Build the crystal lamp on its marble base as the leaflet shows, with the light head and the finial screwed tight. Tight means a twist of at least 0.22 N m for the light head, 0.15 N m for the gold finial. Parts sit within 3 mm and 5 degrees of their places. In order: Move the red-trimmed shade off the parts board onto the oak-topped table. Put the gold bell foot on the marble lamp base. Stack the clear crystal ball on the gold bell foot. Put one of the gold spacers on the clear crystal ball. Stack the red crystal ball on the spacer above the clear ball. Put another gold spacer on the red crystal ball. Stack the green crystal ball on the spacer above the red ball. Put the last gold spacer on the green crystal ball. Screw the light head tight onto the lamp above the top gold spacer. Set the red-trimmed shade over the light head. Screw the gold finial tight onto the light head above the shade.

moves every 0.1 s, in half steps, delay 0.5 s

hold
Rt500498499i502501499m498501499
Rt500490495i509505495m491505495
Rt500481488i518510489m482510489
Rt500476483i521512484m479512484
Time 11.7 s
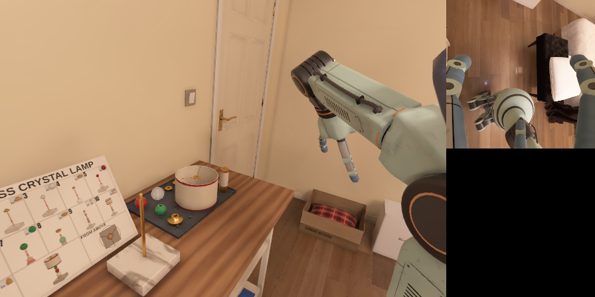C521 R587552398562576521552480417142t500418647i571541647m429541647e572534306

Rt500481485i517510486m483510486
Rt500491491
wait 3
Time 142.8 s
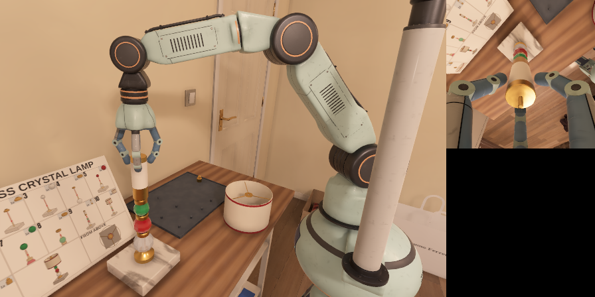C521 R450564389501600500600499491045t500469647i527515647m473515646e536488400

Rt500506500i496498500m504498500
Rt500501500i496498500m504498500
Ri498499500m501500500
Rt500507498i494497498m506497498
Rt500512495i488493494m512493494
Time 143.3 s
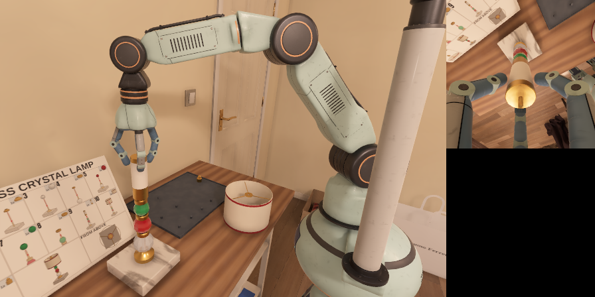C521 R450564389500600500600500492039t500473647i525514647m476514647e536488400

Rt500516494i483490492m517490492
R502500501500512500500
R502500501500532500500
R502500501500560500500t500514494
R502500501500586500500m515491493
R502500501500602500500
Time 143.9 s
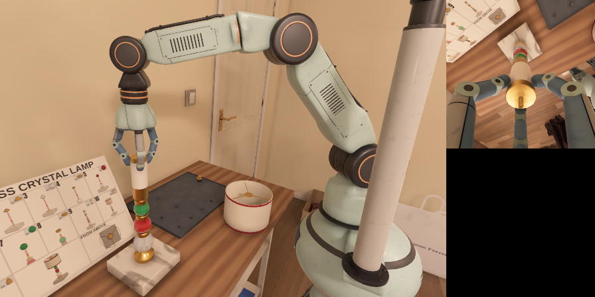C521 R450564389501600500600499492034t500475647i522513646m478513646e536488400

R502500501500606500500
R500500500500608500500
R500500500500608500500
R500500500500608500500
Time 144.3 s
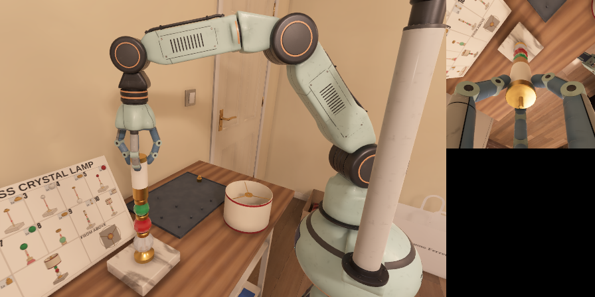C521 R450564389500600500582500443034t500475647i522512646m478513646e536488400

R501500498500608500500
R501500498500608500500
R500500500500608500500
R500500500500608500500
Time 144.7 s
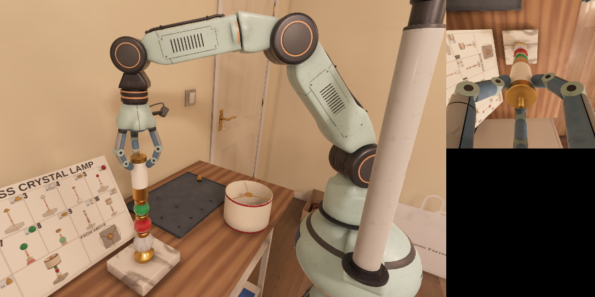C521 R450564389500600500515500401034t500476647i522513646m478513646e536488400

R500500500500608500500
R500500500500608500500
R500500500500606500500
R500500500500608500500
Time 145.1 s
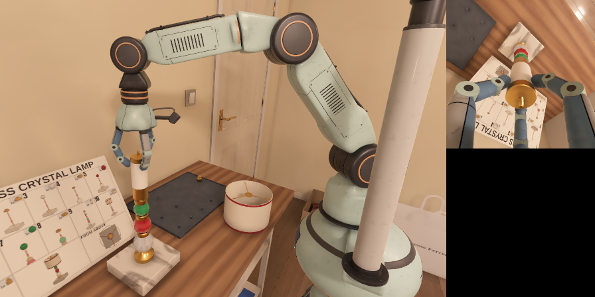C521 R450564389500600500439500421034t500476647i522513646m478513646e536488400

R500500500500608500500
R500500500500606500500
R500500500500608500500
R500500500500608500500
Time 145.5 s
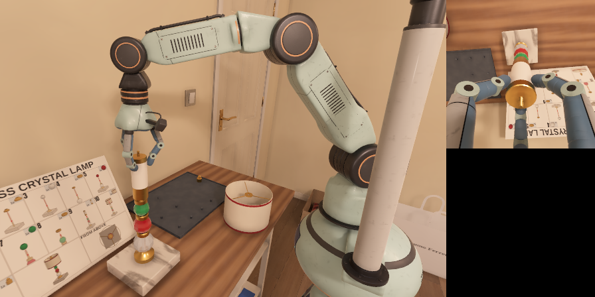C521 R450564389500600500402500479034t500476647i522513646m478513646e536488400

R500500500500608500500m515490493
R500500500500610500500
R499500502502608501500
R499500502502608501500
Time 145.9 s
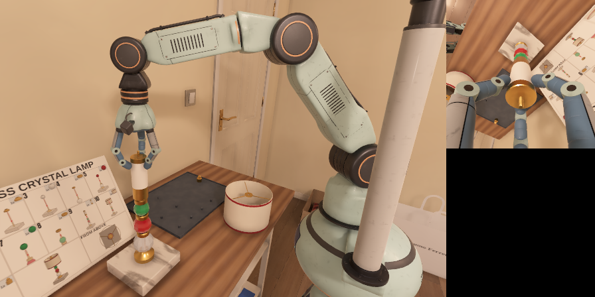C521 R450564389501600500418501557034t500476647i522513646m478513646e536488400

R500500500500608500500
R500500500500606500500
R500500500500608500500
R502500501500606500500
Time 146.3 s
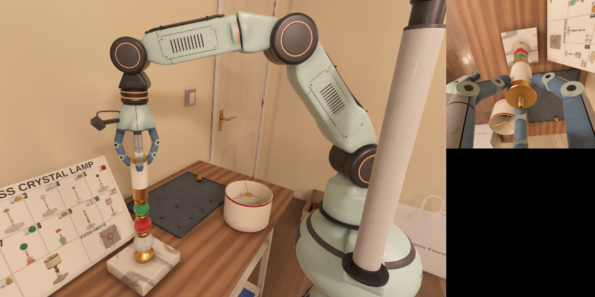C521 R450564389500600500495500600034t500475647i522512646m478512646e536488400

R502500501500606500500
R500500500500584500500
R500500500500540500500
hold
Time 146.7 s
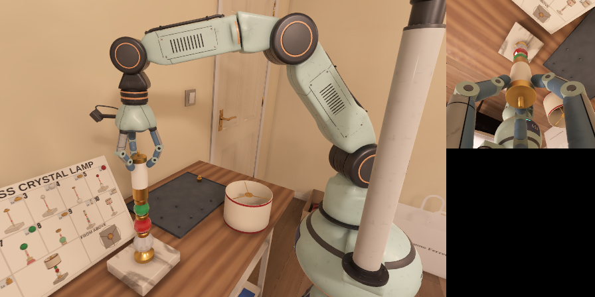C521 R450564389500600500562500579034t500476647i522512646m478513646e536488400

hold
R502498501500498500500t500510496i488493495m511492495
R502498501500492500500t500504499i496498499m504497499
R500500500500476500500t500499500i501501500m499501500
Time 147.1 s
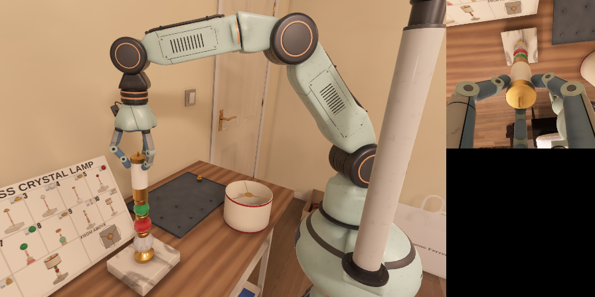C521 R450564389500600500595500532034t500475647i522512646m478512646e536488400

R500500500500458500500t500497500i503501500m498502500
R500500500500430500500t500496500i504502500m497503500
R500500500500406500500
R500500500500394500500t500497500i502501500
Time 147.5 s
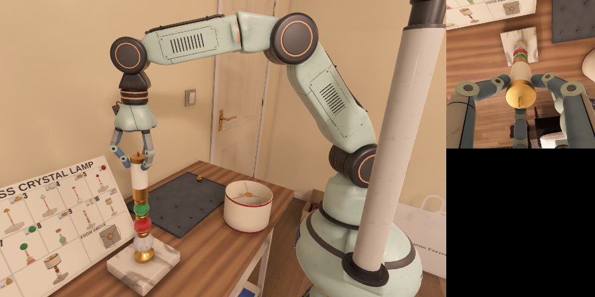C521 R450564389500600500594500535035t500475647i522513646m477512646e536488400

R500500500500392500500
R500500500500392500500
R500500500500394500500
R500500500500392500500m499500500
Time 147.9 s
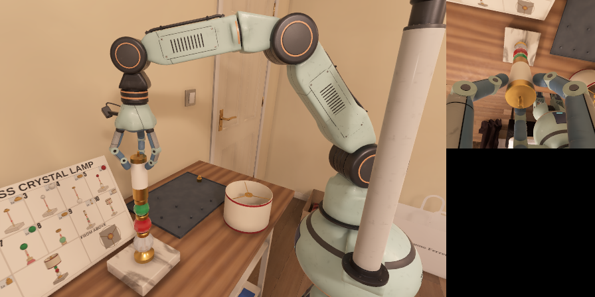C521 R450564389500600500566500576043t500471647i526515647m475515647e536488400

R500500500500390500500
R500500500500392500500
R500500500500394500500
R500500500500394500500
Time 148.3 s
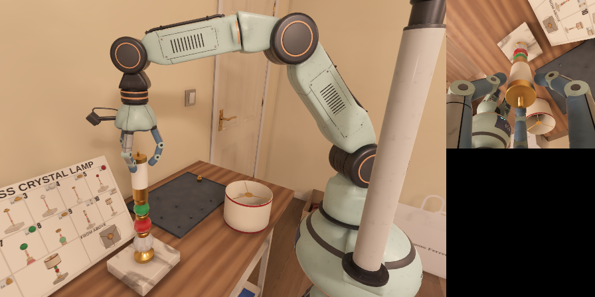C521 R450564389500600500481500598045t500469647i527515647m474515647e536488400

R500500500500392500500
R500500500501396498500
R500500500501392498500
R500500500500390500500
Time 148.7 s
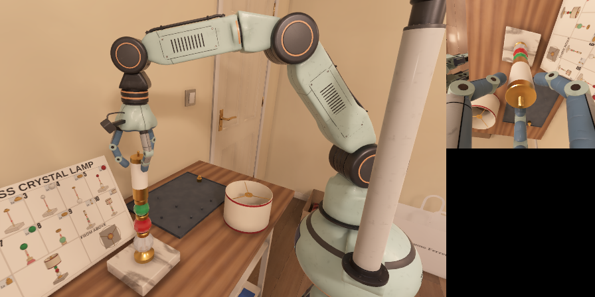C521 R450564389500600500421500562046t500469647i527515647m473515647e536487400

R500500500500390500500
R500500500500394500500
R500500500500392500500
R500500500500394500500
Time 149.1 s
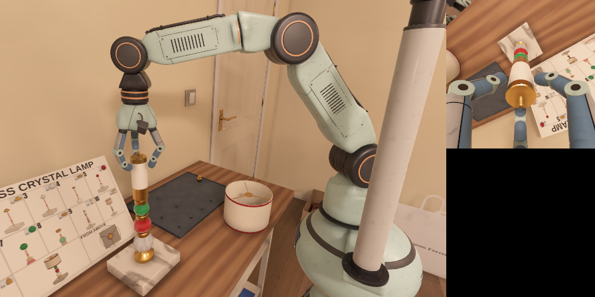C521 R450564389500600500401500486046t500469647i527515647m473515647e536488400

R500500500500394500500
R500500500500394500500
R500500500500392500500
R500500500500392500500
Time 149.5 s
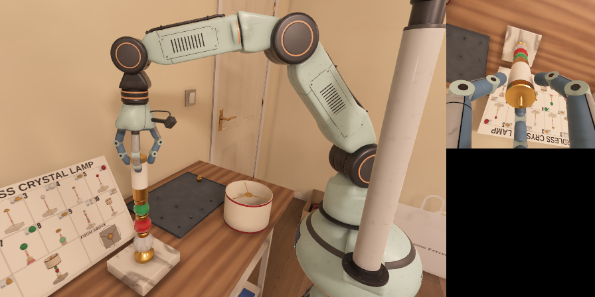C521 R450564389500600500443500418046t500469647i527515647m473515647e536487400

R500500500502392501500
R500500500502392501500
R500500500500392500500
R500500500500394500500
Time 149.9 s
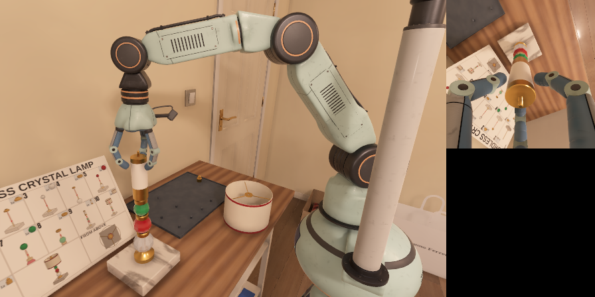C521 R450564389500600500519500402046t500469647i527515647m473515647e536488400

R500500500500398500500
R500500500500438500500
R500500500500478500500
hold
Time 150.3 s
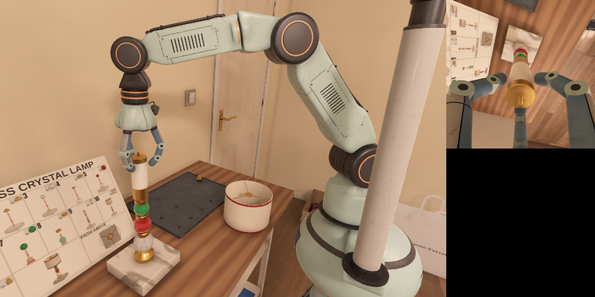C521 R450564389500600500584500447046t500469647i527515647m473515647e536488400

hold
Rt500506500i496498500m505498500
hold
Rt500506500i496498500m505498500
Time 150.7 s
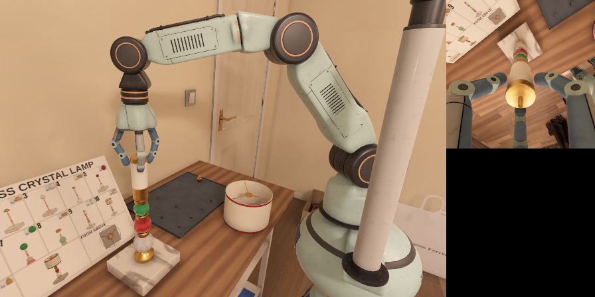C521 R450564389500600500600500493046t500469647i527515647m473515647e536488400

Rt500501500i496498500m505497500
Rt500503499i498499499m502499499
Rt500508497i493496497m507495497
Rt500513495i487492494m513492494
Rt500515494i483490492m517490492
